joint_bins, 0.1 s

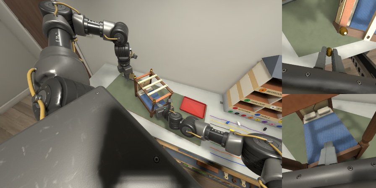R joints 67 -7 -122 82 5 -30 -94, 451 240 901, 35 78 -52, 91 -41 -1, 0. L joints 124 72 -136 119 -74 3 -59, 379 485 1039, -1 -1 -100, -21 -98 1, 15. Torso joints 844. Base. Head 46 53. Camera 97 52 1532, 42 43 -80, 72 -69 0

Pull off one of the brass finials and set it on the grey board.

127 128 127 127 129 129 127 0 108 134 139 116 133 122 113 1 130 128 128 128 128 128
